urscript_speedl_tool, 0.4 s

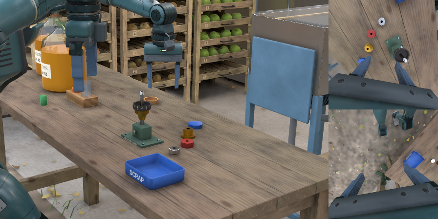R -158 295 1088, 0 100 0, 9 0 100, 110. L 2 447 1582, 1 100 -1, -100 1 2, 68. Base. Camera 622, 0 32 95, 100 -1 0

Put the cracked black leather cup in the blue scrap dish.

speedl(in_tool([0.000, 0.000, 0.000, 0.00, 0.00, 0.00]), a=5) # right
rq_move(0) # right
speedl(in_tool([0.028, 0.132, 0.027, 0.00, -0.02, 0.00]), a=5) # left
rq_move(96) # left
set_base([0.000, 0.000, 0.000])
